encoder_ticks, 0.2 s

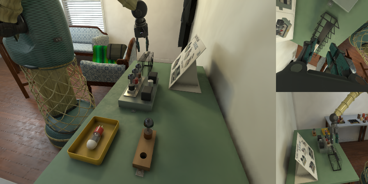R joints 135 -16 33 84 10 -45 83, 705 293 207, -11 34 -93, -84 -54 -10, 42. Torso joints 575. Camera 1201 -476 440, -48 69 -54, 82 57 0
3586,1868,2428,3003,2159,1537,2995,42,575

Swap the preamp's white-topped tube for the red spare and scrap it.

3553,1872,2454,2977,2174,1536,3081,42,575
